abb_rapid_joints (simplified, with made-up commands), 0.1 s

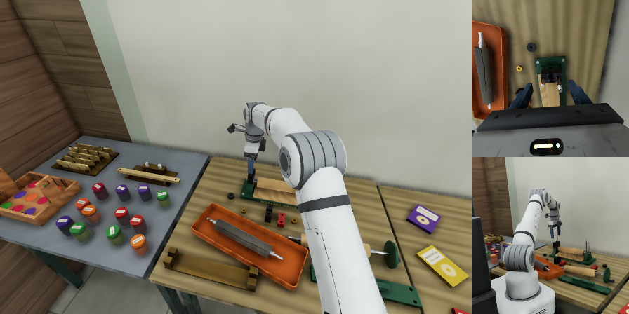R joints -37 51 60 0 70 114, 613 417 163, 0 0 -100, 98 22 0, 73. Torso joints 481. Camera 1 188 728, 69 34 -63, 44 -90 0
MoveAbsJ [-37.0,50.6,59.8,0.0,69.8,114.5], v10, fine, tool0;
g_MoveTo 72.6;
Set_torso [481.4];

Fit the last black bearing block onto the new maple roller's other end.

MoveAbsJ [-36.7,45.8,61.7,0.0,72.8,114.2], v300, fine, tool0;
